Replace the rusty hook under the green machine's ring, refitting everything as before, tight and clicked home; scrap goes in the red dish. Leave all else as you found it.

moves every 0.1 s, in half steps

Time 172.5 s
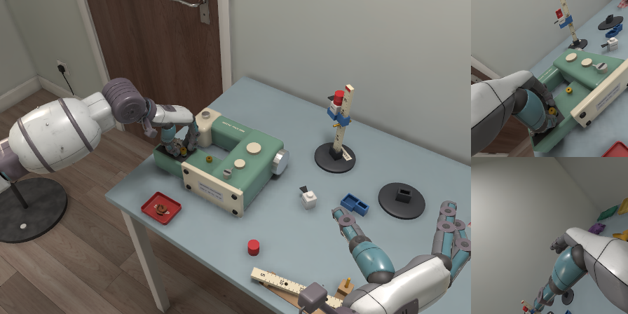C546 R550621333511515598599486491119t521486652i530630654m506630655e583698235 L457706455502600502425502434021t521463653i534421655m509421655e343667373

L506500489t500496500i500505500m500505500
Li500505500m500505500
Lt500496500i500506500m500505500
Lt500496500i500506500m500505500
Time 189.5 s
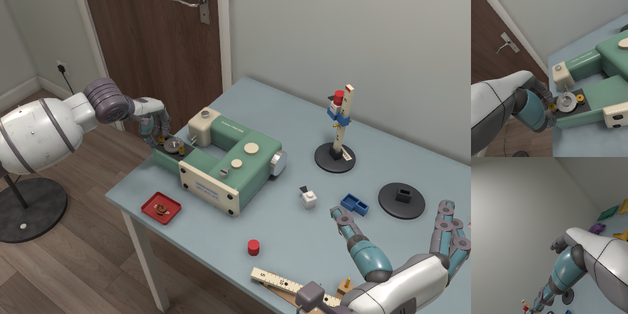C546 R550621333511515598599486491119t521486652i530630654m506630655e583698236 L437705464501600503462503408025t521463653i534413656m509421655e336664370

L559500505t501500500i500507498e545498520
L521502534i500502499e538502517
L466502544i501498501
L435502528i500498501
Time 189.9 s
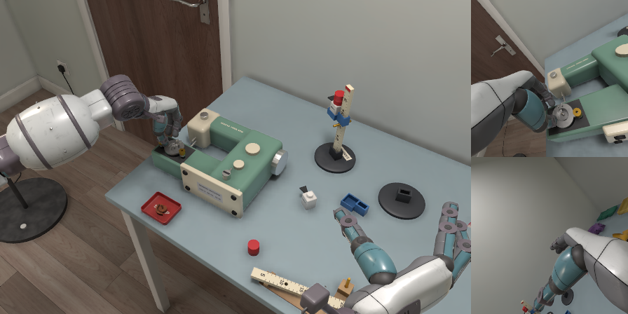C546 R551621333511515598599486491119t521486652i530630654m506630655e583698235 L446705466500600502461502408021t522463653i534423654m509421655e342664372

L438500492
L473502466t490498499
L533502457t497499500e494494498
L565504472
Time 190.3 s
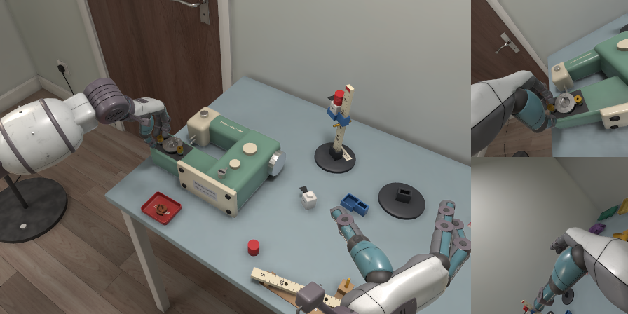C546 R550621333511515598599486491119t521486652i530630654m506630655e583698235 L439705464501600503462503407025t520463653i534417656m508418656e336663370

L562502502t501500500i499505498
L523500533i500501500
L466500544
L435502528
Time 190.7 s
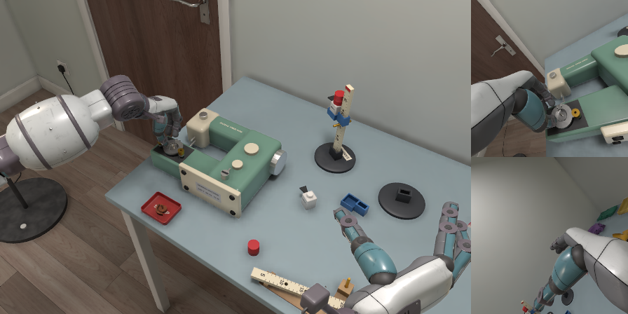C546 R551621333511515598599486491119t521486652i530630654m506630655e583698236 L445705467501600502461502408022t524463653i534422655m509421655e342664373

L441500492
L473502466t491498500
L533502457t497499500e497496498
L565502472e532496515
